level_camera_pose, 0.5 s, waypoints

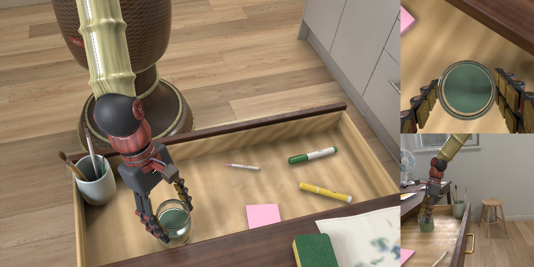R -59 743 395, 30 93 -23, -63 1 -78, 74. Camera 818, 0 76 65, 100 0 0
R485686349530593477437501422074

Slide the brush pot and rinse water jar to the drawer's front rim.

R482683365525593472425501434065
